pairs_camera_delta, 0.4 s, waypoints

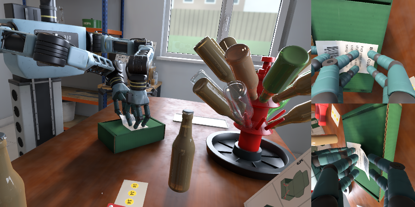R -117 41 844, 34 87 -35, -46 48 75, 17, tips 19 -16 131, 19 17 131, -19 19 131, -19 -16 131. L -72 75 791, -6 96 27, 68 24 -70, 15, tips 18 16 131, 19 -15 131, -19 -16 131, -19 16 131. Base. Camera 1136, 7 -96 -29

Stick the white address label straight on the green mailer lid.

R: position x=-26 y=-16 z=+13 rotation rx=+8.1 ry=-0.2 rz=+5.0 grip=+1 thumb thumb_x=+0 thumb_y=+0 thumb_z=+0 index index_x=+0 index_y=+0 index_z=+0 middle middle_x=+0 middle_y=-2 middle_z=-1 ring ring_x=+0 ring_y=+0 ring_z=+0 | L: position x=-1 y=+6 z=+3 rotation rx=-0.1 ry=+0.0 rz=+0.1 grip=+6 thumb thumb_x=+1 thumb_y=+0 thumb_z=+0 index index_x=+0 index_y=-6 index_z=+2 middle middle_x=+0 middle_y=-2 middle_z=+1 ring ring_x=+0 ring_y=+2 ring_z=+0 | base forward=+0 left=+0 turn_left=+0.0
